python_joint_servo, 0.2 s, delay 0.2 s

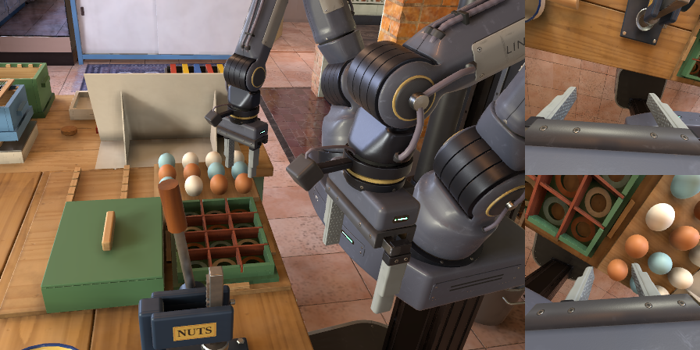R joints 3 19 -5 137 -43 27 -1, 296 -241 103, 0 1 -100, 53 -85 0, 58. L joints 4 -3 -2 117 -22 65 3, 327 302 269, 0 0 -100, 0 -100 0, 110. Torso joints 526. Base. Camera 593 659 631, -32 -81 -50, -94 33 6
right.servo_j([0.055, 0.340, -0.087, 2.396, -0.747, 0.468, -0.009])
right.gripper.move(0.058)
left.servo_j([0.076, -0.047, -0.038, 2.044, -0.386, 1.134, 0.049])
left.gripper.move(0.110)
torso.move(0.526)
base.move(0.000, 0.000, 0.000)

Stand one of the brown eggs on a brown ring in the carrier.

right.servo_j([0.111, 0.349, -0.135, 2.433, -0.843, 0.400, -0.090])
